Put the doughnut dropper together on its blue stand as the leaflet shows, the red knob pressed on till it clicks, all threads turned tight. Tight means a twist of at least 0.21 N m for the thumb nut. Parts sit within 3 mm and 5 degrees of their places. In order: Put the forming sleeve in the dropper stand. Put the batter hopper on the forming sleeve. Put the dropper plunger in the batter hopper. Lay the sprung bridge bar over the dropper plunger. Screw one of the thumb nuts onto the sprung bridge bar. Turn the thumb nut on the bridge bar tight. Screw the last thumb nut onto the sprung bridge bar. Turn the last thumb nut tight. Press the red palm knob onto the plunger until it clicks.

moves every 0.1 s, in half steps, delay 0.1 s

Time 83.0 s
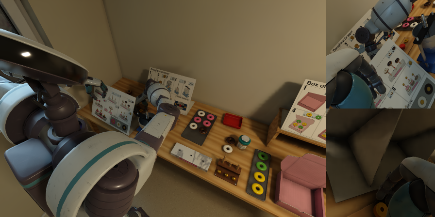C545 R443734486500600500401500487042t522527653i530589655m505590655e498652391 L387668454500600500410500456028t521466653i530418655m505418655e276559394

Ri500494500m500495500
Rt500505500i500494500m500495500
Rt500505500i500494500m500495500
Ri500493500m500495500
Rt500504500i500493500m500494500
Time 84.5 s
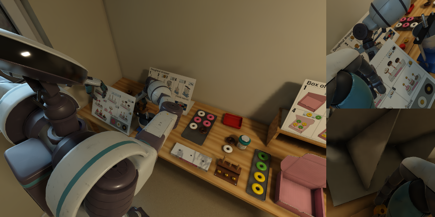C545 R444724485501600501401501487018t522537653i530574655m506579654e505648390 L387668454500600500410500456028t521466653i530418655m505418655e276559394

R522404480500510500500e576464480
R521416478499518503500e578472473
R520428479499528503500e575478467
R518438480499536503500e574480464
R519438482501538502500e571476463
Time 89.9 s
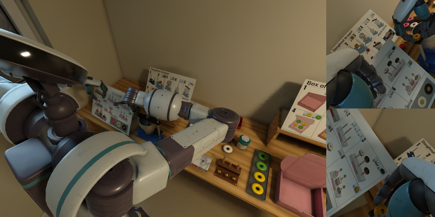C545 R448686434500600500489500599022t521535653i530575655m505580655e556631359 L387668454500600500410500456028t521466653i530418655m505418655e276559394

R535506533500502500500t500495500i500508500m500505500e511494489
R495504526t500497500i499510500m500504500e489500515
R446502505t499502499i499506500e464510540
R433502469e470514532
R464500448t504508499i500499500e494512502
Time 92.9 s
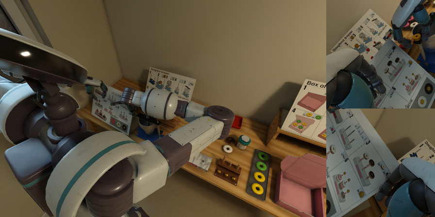C545 R442687433501600500490500599033t521531654i530584655m506584654e553633362 L386668455500600500410500456028t521466653i530418655m505418655e276559394

R583500492t500501500e553486438
R575502532e534482462
R528502553m500494499e499490507
R464500540m500499500e468502543
R427500510e455512553
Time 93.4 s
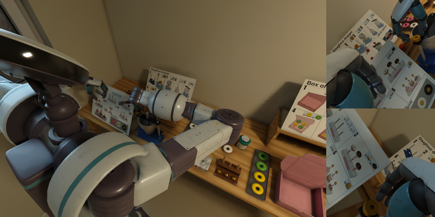C545 R449687438500600500490500599038t514525654i530584655m506583654e557630358 L387668454499600500410499456028t521466653i530418655m505418655e277559394

R429500468m500501500e468516532
R463500446t509510499e494514502
R533500459t503504499e532498461
R583500492t501501500e553486438
R575500532t499500500e534482462
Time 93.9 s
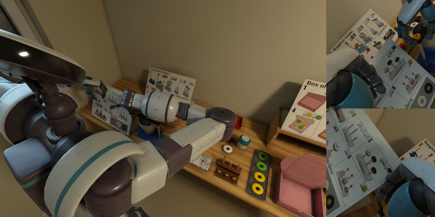C545 R449687432501600501489499599035t522532653i530587655m506589655e558631356 L386668454500600500410500456028t521466653i530418655m505418655e276559394

R528500553m500494499e498490505
R464500540t499500500m500499500e468502543
R427500510e455510553
R429502468t504503500e469516534
R464498448t509510499e493512503
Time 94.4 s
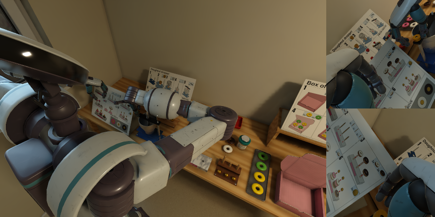C545 R443687436500600500490500599035t519529654i530584655m506584655e553632363 L387668454500600500410499456028t521466653i530418655m505418655e277559394

R531500459t503504499e532500461
R583500492e553486438
R575502532t499499500e534484462
R528500553m500494498e499490507
R464500540m500499499e468502543
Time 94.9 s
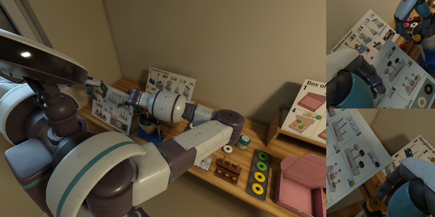C545 R454687437500600500490500599032t522532653i530585655m506584654e558630356 L388668454500600500410499456028t521466653i530418655m505418655e277559394

R426500508e455510553
R429500468e468516532
R463500446t509510500m500500501e493512503
R533500459t503504500e532498461
R583500492t500501500e553486438
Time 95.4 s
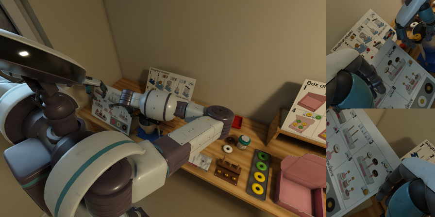C545 R444687431500600501489499599034t522532653i530584655m506589656e555632360 L386668454500600500410500456028t521466653i530418655m505418655e276559394

R575502532e534484462
R528502553m500494498e499490507
R464500540m500499499e468502543
R427498510e455510553
R429500468m500501500e468516532
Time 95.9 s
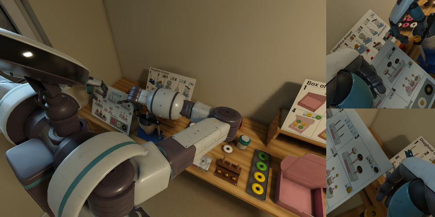C545 R447687438500600499490501599040t514523654i530584655m506584654e554630361 L387668454499600500410499456028t521466653i530418655m505418655e277559394

R463500446t509510500e493514503
R531500459e532500461
R583500492t501501500e553486438
R575500532e534482462
R528502553t499499500m500494499e499490507
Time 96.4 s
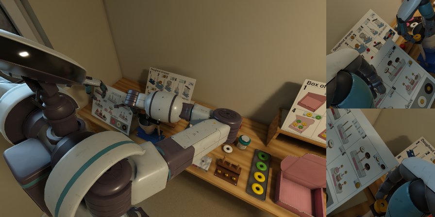C545 R453687434500600501490499599033t522532653i530587655m506585654e559630355 L387668454500600500410500456028t521466653i530418655m505418655e276559394

R464500540m500499500e468502543
R427500510e456510552
R429500468e470516532
R463500446t508510499e494514502
R533500459t502505499e532498461
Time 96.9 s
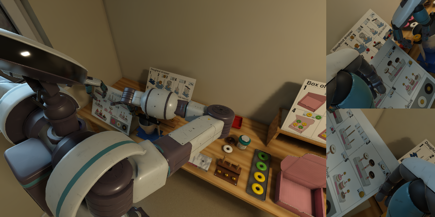C545 R442687433500600500490500599033t521531653i530584655m506584654e553632362 L386668455500600500410500456028t521466653i530418655m505418655e276559394

R580500489t500501500e551486440
R555500514e527488470
R499502520m500493498e490500513
R474500515i499494499m500498500e482502525
Ri500496499
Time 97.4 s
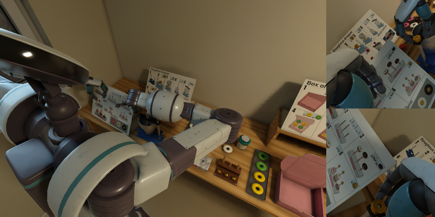C545 R449687434500600500490500599032t521532653i530584655m506583654e557630358 L387668454499600500410499456028t521466653i530418655m505418655e277559394

Ri500499500m500501500
hold
Ri500501500
hold
R501500502
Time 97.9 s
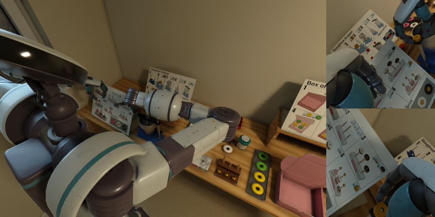C545 R448687434500600500490500599032t521532653i530584654m506584654e556630359 L387668454500600500410500456028t521466653i530418655m505418655e276559394

R501500502
hold
hold
hold
R521500520
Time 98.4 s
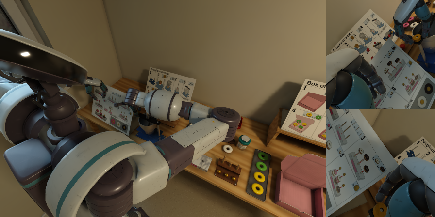C545 R449687434500600500490500599032t521532653i530584654m506584654e557630358 L387668454500600500410500456028t521466653i530418655m505418655e276559394

R531502535
R491500525
R442500502e465508542
R433502469t503506499e470512534
R463500450t506510499e494510502
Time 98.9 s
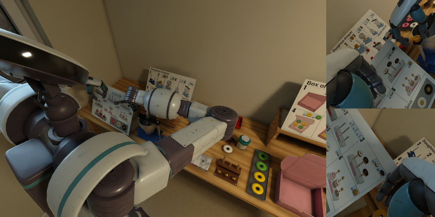C545 R444687436500600500490500599035t520529654i530584654m506584654e553631363 L387668454499600500410499456028t521466653i530418655m505418655e277559394

R530500462e532498461
R581498493t501500500e553482438
R575502530t500499500e533482463
R529500551m500496499e499490507
R466502539e470504542
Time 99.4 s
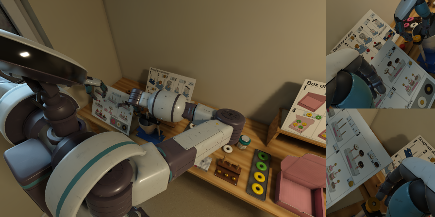C545 R454687436500600500490500599032t522532653i530585654m506585654e559629356 L387668454499600500410499456028t521466653i530418655m505418655e276559394

R425500511e455512555
R427500469e469514534
R460500445t509510500e493514503
R531500459e531498459
R584500494t500501500e553484438
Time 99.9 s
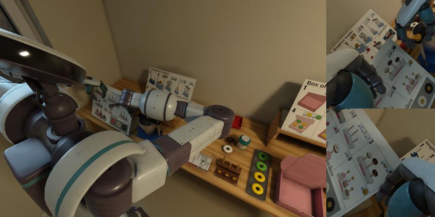C545 R447687431501600501490499599034t522533653i530584654m507591656e555631360 L386668454500600500410500456028t521466653i530418655m505418655e276559394

R577500531m499495499e534482462
R529502551e500492506
R464500540e468502543
R425500511e455512553
R429500468e468516532
